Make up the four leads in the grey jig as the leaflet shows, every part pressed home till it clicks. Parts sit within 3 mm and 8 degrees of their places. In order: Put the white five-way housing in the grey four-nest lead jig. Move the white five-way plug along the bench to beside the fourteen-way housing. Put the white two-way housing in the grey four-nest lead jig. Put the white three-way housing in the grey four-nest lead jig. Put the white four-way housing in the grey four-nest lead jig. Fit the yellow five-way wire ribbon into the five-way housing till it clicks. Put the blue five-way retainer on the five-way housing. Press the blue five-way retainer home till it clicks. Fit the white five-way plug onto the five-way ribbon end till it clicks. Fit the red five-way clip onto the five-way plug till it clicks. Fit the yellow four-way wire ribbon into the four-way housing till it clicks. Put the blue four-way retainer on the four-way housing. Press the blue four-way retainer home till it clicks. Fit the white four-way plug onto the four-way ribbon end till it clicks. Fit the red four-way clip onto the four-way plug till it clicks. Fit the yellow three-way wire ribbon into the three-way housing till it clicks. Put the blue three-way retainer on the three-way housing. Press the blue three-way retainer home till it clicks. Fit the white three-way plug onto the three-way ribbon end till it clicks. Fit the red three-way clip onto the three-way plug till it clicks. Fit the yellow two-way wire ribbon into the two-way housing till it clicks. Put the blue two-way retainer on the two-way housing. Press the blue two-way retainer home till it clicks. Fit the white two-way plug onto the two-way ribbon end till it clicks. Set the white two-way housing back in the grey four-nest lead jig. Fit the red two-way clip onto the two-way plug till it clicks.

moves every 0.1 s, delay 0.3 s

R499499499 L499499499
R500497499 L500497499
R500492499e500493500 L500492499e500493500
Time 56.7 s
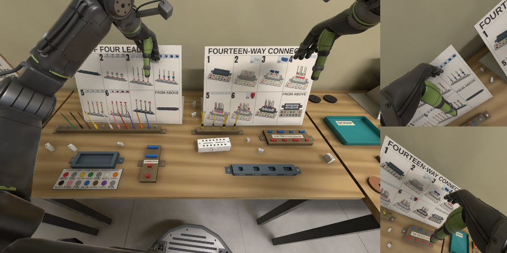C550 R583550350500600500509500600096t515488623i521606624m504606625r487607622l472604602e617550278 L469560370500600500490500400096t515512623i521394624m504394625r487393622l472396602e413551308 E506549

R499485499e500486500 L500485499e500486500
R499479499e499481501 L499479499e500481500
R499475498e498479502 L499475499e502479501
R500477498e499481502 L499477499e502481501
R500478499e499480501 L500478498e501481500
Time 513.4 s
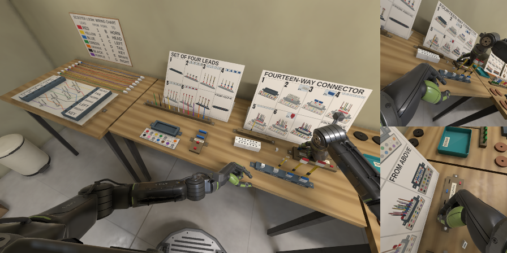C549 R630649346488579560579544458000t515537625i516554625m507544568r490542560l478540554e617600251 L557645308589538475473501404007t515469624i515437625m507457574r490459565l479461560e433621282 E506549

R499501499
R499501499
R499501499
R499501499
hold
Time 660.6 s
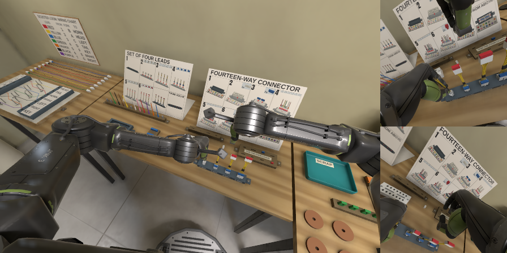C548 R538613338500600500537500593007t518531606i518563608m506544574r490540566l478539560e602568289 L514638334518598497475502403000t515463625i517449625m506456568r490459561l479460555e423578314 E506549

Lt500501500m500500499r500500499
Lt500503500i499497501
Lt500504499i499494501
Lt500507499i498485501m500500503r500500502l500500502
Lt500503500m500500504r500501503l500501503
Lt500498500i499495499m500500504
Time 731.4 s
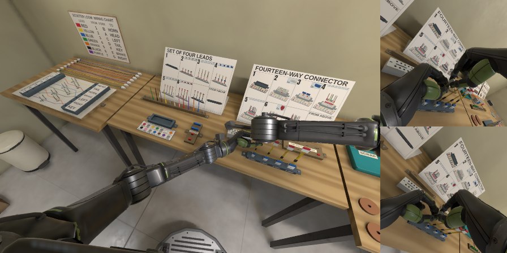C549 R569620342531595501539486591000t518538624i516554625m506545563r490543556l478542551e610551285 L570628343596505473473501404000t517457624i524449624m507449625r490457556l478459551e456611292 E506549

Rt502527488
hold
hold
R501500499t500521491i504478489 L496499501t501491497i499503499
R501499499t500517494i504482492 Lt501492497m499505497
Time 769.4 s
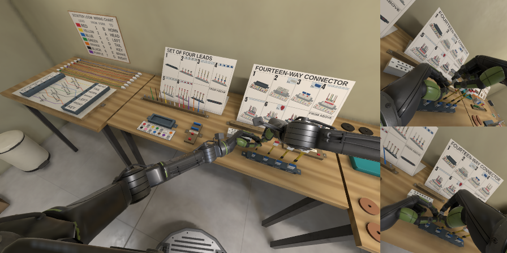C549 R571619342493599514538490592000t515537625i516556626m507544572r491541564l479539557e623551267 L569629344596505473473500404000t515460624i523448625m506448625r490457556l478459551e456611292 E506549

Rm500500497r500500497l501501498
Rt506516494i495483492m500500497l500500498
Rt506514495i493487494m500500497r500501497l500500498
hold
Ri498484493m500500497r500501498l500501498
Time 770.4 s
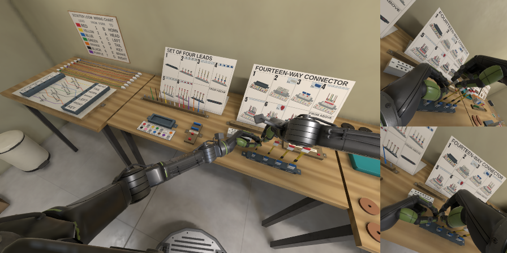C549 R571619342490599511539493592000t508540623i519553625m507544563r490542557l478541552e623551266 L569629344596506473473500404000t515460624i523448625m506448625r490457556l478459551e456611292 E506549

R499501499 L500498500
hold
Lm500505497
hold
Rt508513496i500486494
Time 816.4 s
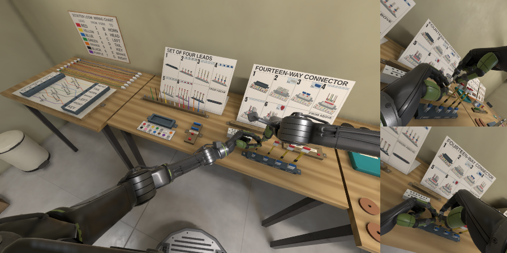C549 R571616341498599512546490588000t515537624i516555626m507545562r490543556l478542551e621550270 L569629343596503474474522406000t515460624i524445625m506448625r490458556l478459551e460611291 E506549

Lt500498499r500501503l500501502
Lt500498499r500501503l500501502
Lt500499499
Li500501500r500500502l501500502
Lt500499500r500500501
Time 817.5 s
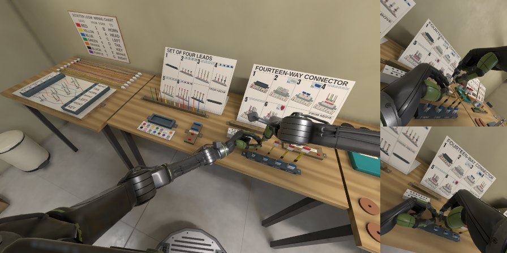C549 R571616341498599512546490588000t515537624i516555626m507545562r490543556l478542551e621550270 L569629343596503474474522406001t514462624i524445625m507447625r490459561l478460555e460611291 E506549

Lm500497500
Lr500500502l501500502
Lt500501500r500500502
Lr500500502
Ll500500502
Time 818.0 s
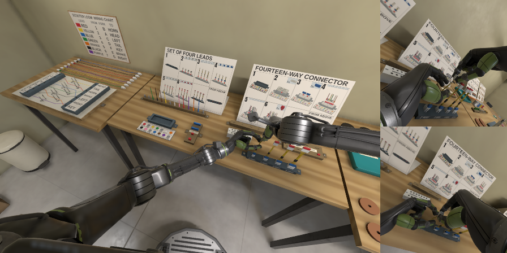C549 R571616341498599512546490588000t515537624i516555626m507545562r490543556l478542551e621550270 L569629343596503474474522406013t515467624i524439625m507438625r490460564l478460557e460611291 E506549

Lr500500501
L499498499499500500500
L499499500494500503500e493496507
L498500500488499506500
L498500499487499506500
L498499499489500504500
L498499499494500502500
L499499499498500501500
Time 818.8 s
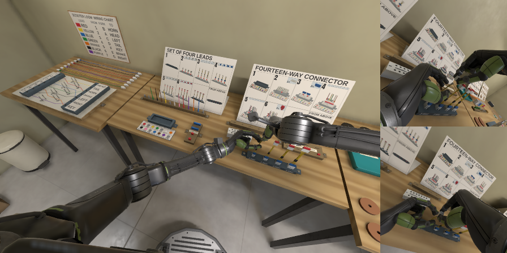C549 R571616341498599512546490588000t515537624i516555626m507545562r490543556l478542551e621550270 L569629343596505474474507404014t515468624i524439625m507438625r490460566l478460560e456610294 E506549

hold
hold
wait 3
R499499499501500501500 L499498499t500496500i500504500m500505500
R499499499501500503500 L498497499
R499499499501499503500e501499496 Lt500496500i500504500m500505500
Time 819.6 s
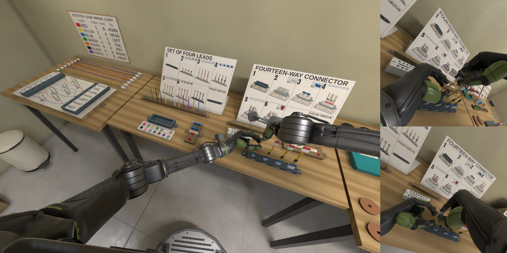C549 R571616341498599512546490588000t515537624i516555626m507545562r490543556l478542551e621550270 L569629343596506474473501404014t515468624i524439625m507438625r490460566l478460560e454609295 E506549

R499500499502499503500e502498496 Lt500496500i500505500m500505500
R499500499502500503500 Lt500496500m500505500
R499499499501500503500 Lt500496500i500505500m500505500
R499499499501499503500 Lt500499500i500502500m500501499
R499500499501499503500 Lt500495498i499502499m499502498r500500499l500500499
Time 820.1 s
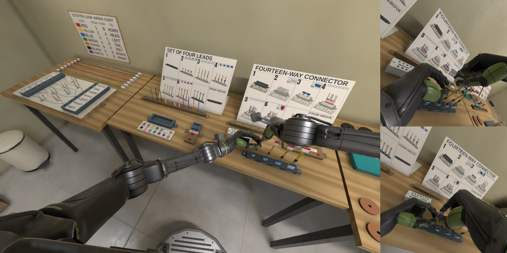C549 R571617341493599514545491589000t515537624i516555626m507545562r490543556l478542551e622550268 L569629343596506474473501404002t515462624i524445625m507445626r490460566l478460560e454609295 E506549

R499500499501500502500 L500499499499500500500t501491496i499503498m499504497r500500497l500500497
L499499500498500501500t501492497l501500497
L499498500498500501500r500500497
L499498500498500501500r500500497l501499498
Ll501500498
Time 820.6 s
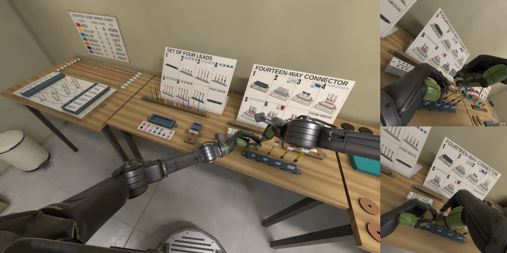C549 R570617342488598516545491589000t515537624i516555626m507545562r490543556l478542551e623551266 L569629343596506473473499404000t515460624i524447625m506447625r490460564l478460558e454609295 E506549

Lr500500497l500500498
Lr500500497l500500498
hold
Lt500493498r500499498l500499498
hold
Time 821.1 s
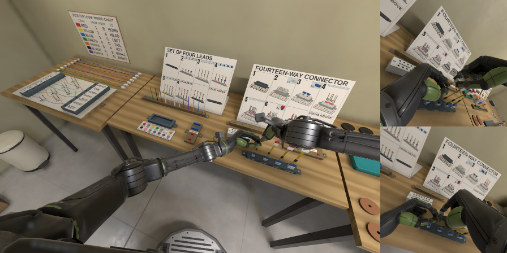C549 R570617341488598516545491589000t515537624i516555626m507545562r490543556l478542551e624551266 L569629344596506473473497404000t515460624i524447625m506447625r490460559l479460554e454608296 E506549

hold
Lm500504499r499499499l500499499
hold
hold
L499499498503500499500r500499499l500500499
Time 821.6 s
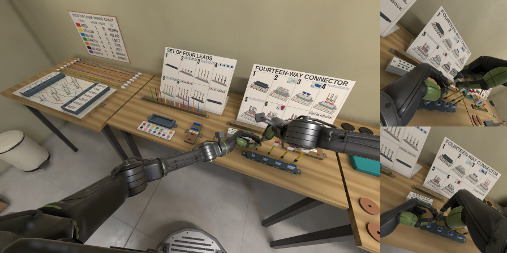C549 R570617341488598516545491589000t515537624i516555626m507545562r490543556l478542551e624551266 L569629344596506473473497404000t515460624i524447625m506447625r490459557l478458552e454608296 E506549

R499500499501499499500 L499499498505500498500
R499500499502499499500 L499499498505500498500
R499500499 L499498498503500498500
R498500499501500500500
R498499499
hold
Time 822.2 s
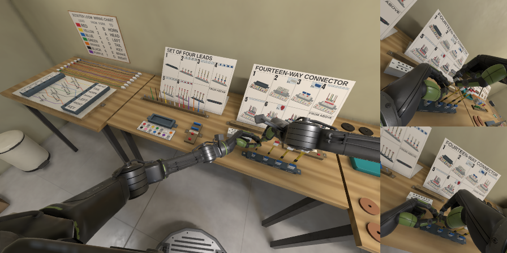C549 R570617341489598517544490589000t515537624i516555626m507545562r490543556l478542551e624551266 L569629343596506474473503404000t515460624i524447625m507448625r490458556l478458551e455609295 E506549

hold
L499499499501500500500
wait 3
Lt501494498r500499500
Lt500496499i499502500m500502499r500500501l501500501
Rt500508497i501490496 Lt500497499i499501500r500500502l501501502
Lr500501503l501501503
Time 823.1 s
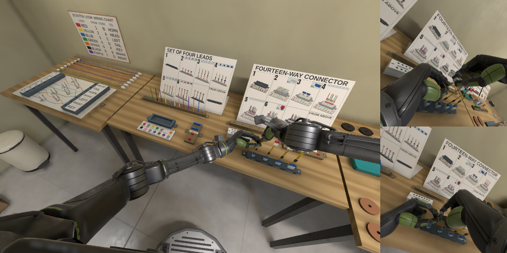C549 R570618341489598518544489589000t515537624i516555626m507545562r490543556l478542551e624551266 L569629343596506474474505404000t515460624i524447625m507448625r490458556l478458551e455609294 E506549

Lt500497499m499501499r500501503l500501503
Lt500498499
Lt500498500i500501500m500501500
Lt500499500r500500499l500500499
Lt500501500i500499500m501499500
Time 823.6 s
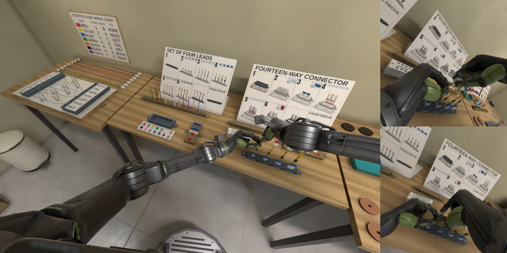C549 R570618341489598518544489589000t515536624i516554626m507545562r490543556l478542551e624551266 L569629343596506474474505404000t515461624i523447625m506447625r490459560l478460554e455609294 E506549

Lt500503500i500497500m500497500
Lt500505500i500494500m500495500
Li500494500m500493500r500500502l501501502
Lt500502500r500501504l501501504
Lr500501504
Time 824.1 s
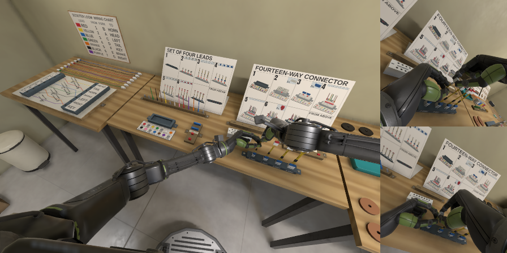C549 R570618341489598518544489589000t515536624i516554625m507545562r490543556l478542551e624551266 L569629343596506474474505404005t515464624i523444626m507445626r490459559l478460553e455609294 E506549

Lr500501504l500500504
Lr500500502l500500502
Lr500500502l500500502
L499499499501500499500m499500500
L499499499502500499500
L500499499502500499500
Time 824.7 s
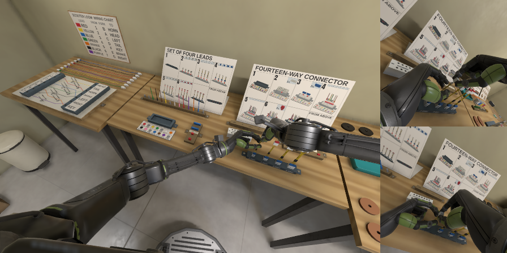C549 R570618341489598518544489589000t515536624i516554625m507545562r490543556l478542551e624551266 L569629343596506474474505404012t515466624i523440625m507439626r490460565l479461559e455609294 E506549

Rt502509498 L500498499502500499500
hold
hold
hold
hold
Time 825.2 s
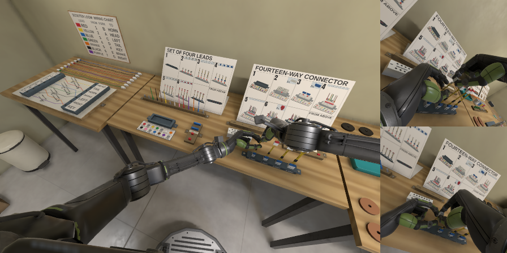C549 R570618341489598518544489589000t515536624i516554625m507545562r490543556l478542551e624551266 L569629343596505474473508404012t515466624i523440625m506439626r490460566l479461560e456610294 E506549

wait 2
Lt500495500i501505500m500505500
hold
Lt500495500i500506500m500506500
Lt500495500i500506500m500506500
Lt500495500m500505500
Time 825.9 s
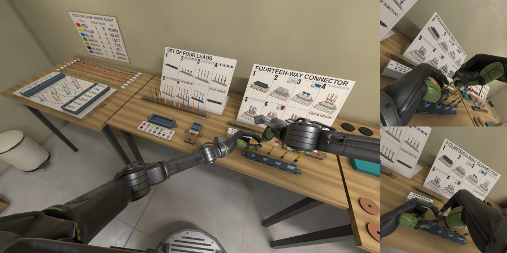C549 R570618341489598518544489589000t515536625i516554625m507545562r490543556l478542551e624551266 L569629343596505474474508404005t515463624i524443626m506443626r490460566l479461560e456610294 E506549

Lt500498499i499502499m500501499
Lt501493497i498503498m500502498r500500499l500500499
Lt501491496i498504498m500503497r500500497l501500497
hold
Li499505498m500504498r500500497l501499497
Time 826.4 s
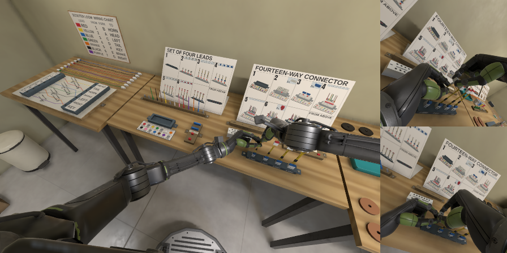C549 R570618341489598518544489589000t515536625i516554625m507545562r490543556l478542551e624551266 L569629343596505474474508404000t515461625i524447626m506447626r490460566l479461560e456610294 E506549

Lr500500497l501500498
Ll500500498
Lr500500497l500500498
hold
Lr500499497l500499498
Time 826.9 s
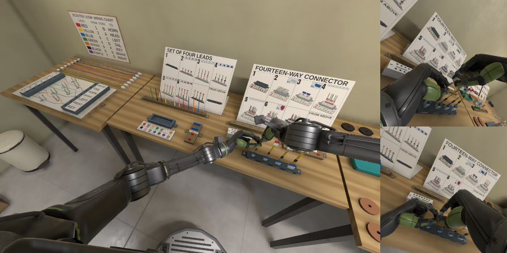C549 R570618341489598518544489589000t515536625i516554625m507545562r490543556l478542551e624551266 L569629343596505474474508404000t515460624i523447625m507447625r490460561l479460555e456610294 E506549

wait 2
Li500504499r499499499l500499498
Rt500510497i501492498
hold
L499498499r500499499
hold
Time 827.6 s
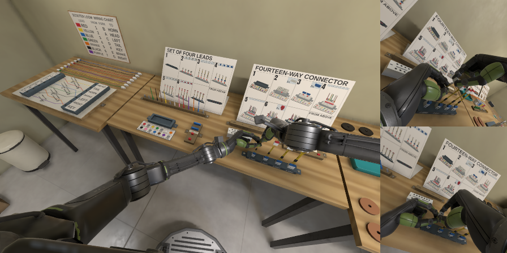C549 R570618341489598518544489589000t515536625i516554626m507545562r490543556l478542551e624551266 L569629343596505474474508404000t515460624i524447625m507447625r490459557l478459552e456610294 E506549

Rt502509497i502490496
hold
hold
hold
R499499499501502500500
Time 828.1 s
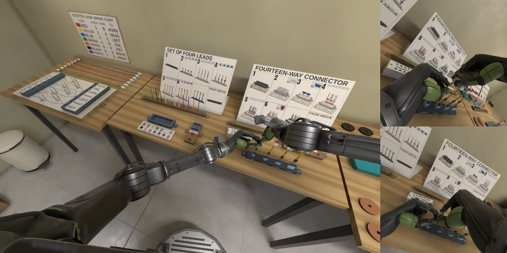C549 R570618341489598518544489589000t514537624i516555626m507545562r490543556l478542551e624551266 L569629343596505474474508404000t515460624i524447626m507447625r490458556l478459551e456610294 E506549

R499499498502504500500
R499499498502505500500
R499500498502504500500
hold
R499499499
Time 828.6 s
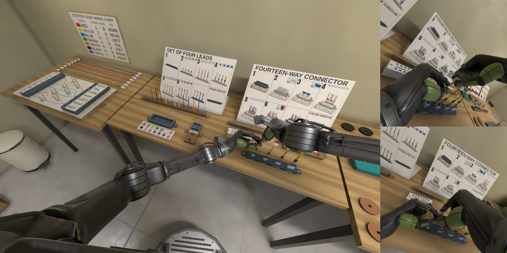C549 R570618341489597520548488587000t515537624i517555626m507545562r490543556l478542551e623552266 L569629343596505474474508404000t515460624i524447626m507447625r490458556l478459551e456610294 E506549

hold
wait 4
R499499499500500499500
R498500499499499498500
R498501499
hold
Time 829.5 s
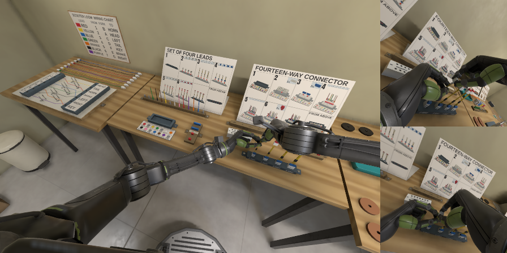C549 R570618341490597521550486585000t515537624i517555626m507545562r490543556l478542551e623552267 L569629343596505474474508404000t515460624i524447626m507447625r490458556l478459551e456610294 E506549

R499501499
R499501499
Lt502492498m499503499r500499500
hold
hold
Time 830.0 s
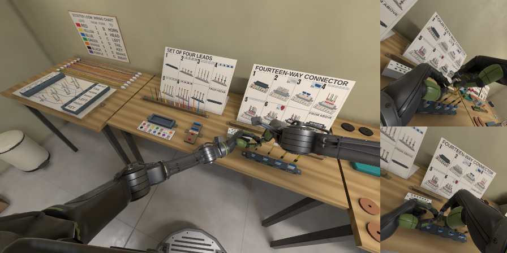C549 R570619341491598520549487586000t515537624i517555626m507545562r490543556l478542551e623553267 L569629343596505474474508404000t515460624i524447626m507447625r490458556l478459551e456610294 E506549

hold
hold
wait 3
R499501499t502513496i501488496
R499502499t503514495i502487495
R499502499500499500500t502514495
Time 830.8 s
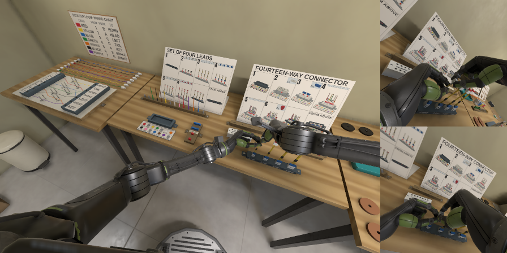C549 R570619341491598520549487586000t515537624i517555626m507545562r490543556l478542551e623553267 L569629343596505474474508404000t515460624i524447626m506447625r490457556l478459551e456610294 E506549

hold
hold
R499502500499500497500t502515495i502484494
R499504500498500495500t502519493i503480492
Ri504480491
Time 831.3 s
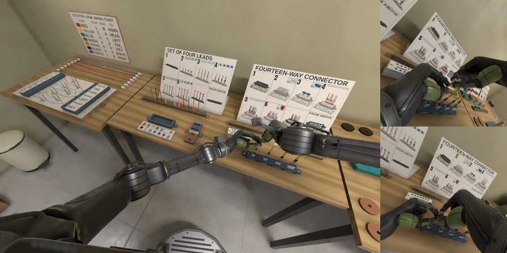C549 R570619341491597520548487586000t515538624i517555626m507545562r490543556l478542551e623553267 L569629343596505474474508404000t515460624i524447626m506447626r490457556l478459551e456610294 E506549

Li498505497
hold
hold
hold
R499499499t503518493i503482493
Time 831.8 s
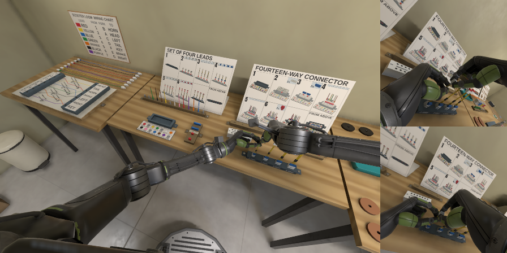C549 R570620341495598519548486587000t515538624i516554626m507545562r490543556l478542551e622553269 L570629343596505474474508404000t515460624i524447625m506447625r490457556l478459551e456610294 E506549

R499497499t503515494i503485494
R499496499t502513495i502486495
R499496500t502512496i502487495
R499495500t502511497i502488496
R499494499t501510497i502489496
R499492499
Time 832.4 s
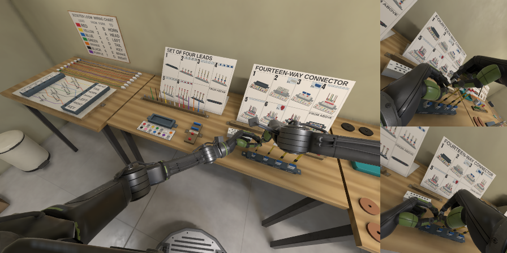C549 R570619341495598518548486587000t515538624i516555626m507545562r490543556l478542551e622553269 L570629343596505474473508404000t515460624i524447625m506447625r490457556l478459551e456610294 E506549

R499490499t501510497
Ri501490497
R499497499t501509497
hold
Lt501492497i499504499m500504498
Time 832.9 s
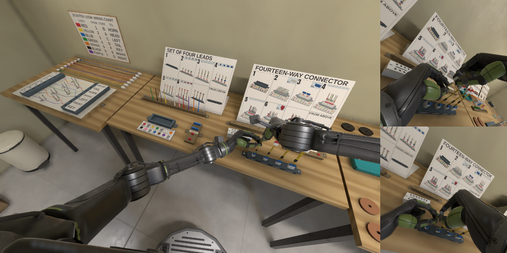C549 R570616341495598519548486587000t515537624i516555626m507545562r490543556l478542551e622552268 L569628343596505474474508404000t515460624i524447625m506447625r490457556l478459551e456610294 E506549

hold
hold
hold
hold
hold
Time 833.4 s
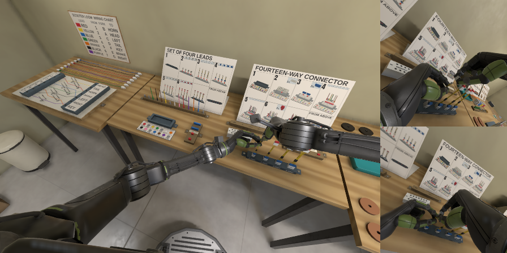C549 R570616341495598518548486587000t515537624i516555626m507545562r490543556l478542551e622551268 L569629343596505474474508404000t515459624i524447625m506447625r490457556l478459551e456610294 E506549

hold
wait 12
Lt500492498
hold
hold
hold
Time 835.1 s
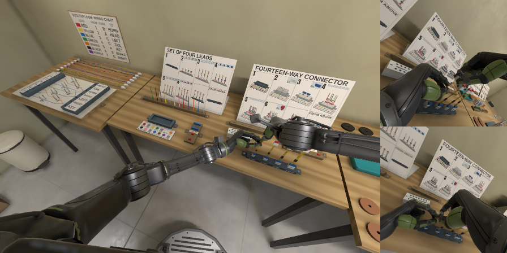C549 R570616341495598519548486587000t515537624i516555626m507545562r490543556l478542551e622551268 L569629343596505474474508404000t515459624i524447625m506447625r490457556l478459551e456610294 E506549

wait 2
L499499500495500502500
L500499501490500504500
L500499502487500505500
L500499503485500506500
L501499503484500507500
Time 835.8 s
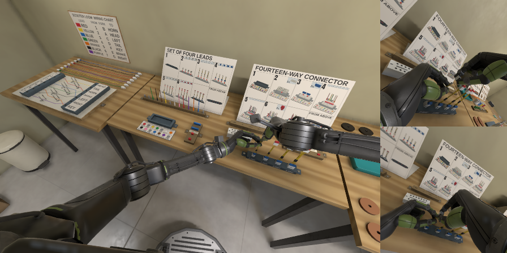C549 R570616341495598519548486587000t515537624i516555626m507545562r490543556l478542551e622551268 L569629343596505474474504404000t515459624i524447625m506447625r490457556l478459551e455609294 E506549

L500500503484500507500
L500500503484500507500
L500500503483501507500
L500500502483501507500
L500500503484500507500
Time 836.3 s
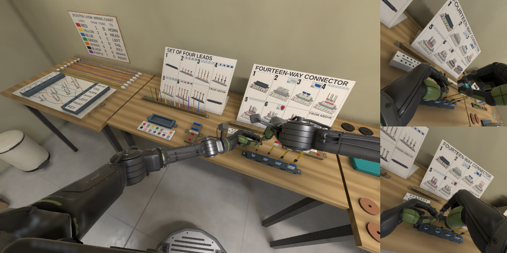C549 R570616341495598519548486587000t515537624i516555626m507545562r490543556l478542551e622551268 L570629345596508472475475407000t515459624i524447625m506447625r490457556l478459551e453600303 E506549

L500500503485500507500
L499500503487500506500
L498499502492500504500
hold
hold
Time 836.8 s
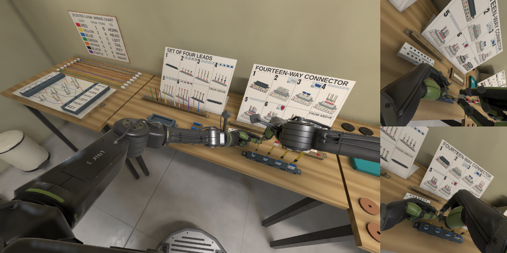C549 R570616341495598519548486587000t515537624i516555626m507545562r490543556l478542551e622551268 L571630347594511468480442421000t515459624i524447625m506447625r490457556l478459551e461575316 E506549

hold
hold
hold
Rt500508497i502490496 L499499498
L499499498t500492497i500503499
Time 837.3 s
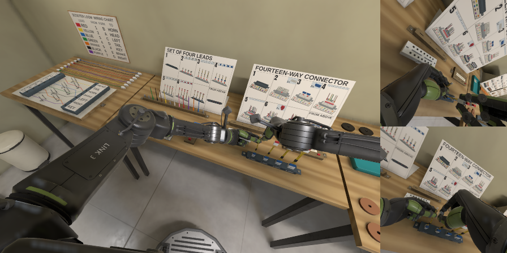C549 R570616341495598519548486587000t515537624i516555626m507545562r490543556l478542551e622551268 L571630348594512468482438424000t515460624i524447625m506447625r490457556l478459551e462572316 E506549

hold
hold
hold
hold
hold
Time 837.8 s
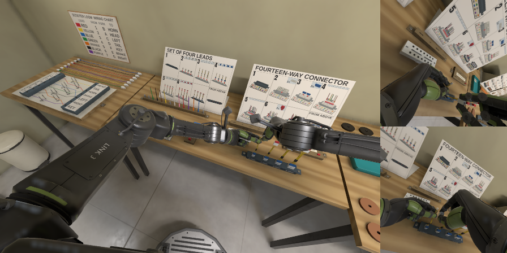C549 R570616341495598519548486587000t514536624i517554626m507545562r490543556l478542551e622551268 L571630348594512468482438424000t514459624i524447625m506447625r490457556l478459551e462572316 E506549

hold
hold
Rt502509498i501492497
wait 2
Lt501494498i499502500m500503499
Lt501495498r500500501l500500501
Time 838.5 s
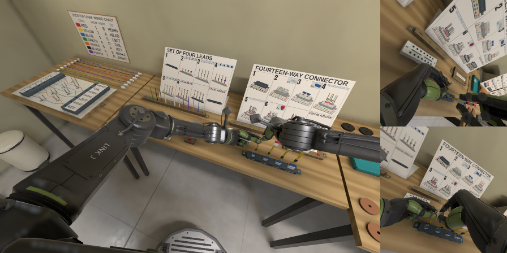C549 R570616341495598519548486587000t515536624i516554626m507545562r490543556l478542551e622551268 L571630348594512468482438424000t514459624i524447625m506447625r490457556l478459551e462572316 E506549

Lt501496499r500501502l500501502
L500499499t501497499m500503499r500501503l501501503
Lm500502499r500501503l501501503
hold
Lt500497499i500501499r500501502l500500502
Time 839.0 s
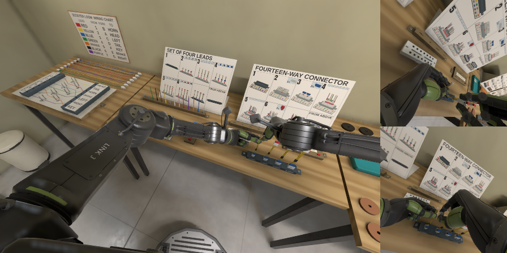C549 R570616341495598519548486587000t515536624i516555626m507545562r490543556l478542551e622551268 L571630348594512468482438424000t515460624i524447626m506447626r490458558l478459553e462572316 E506549

hold
Lt500498499m500501499l500500501
Lt500499500i500501500m500501500l500500499
Lt500501500i500499500m500499500r500499499
Lt500503500i500497500m500497500
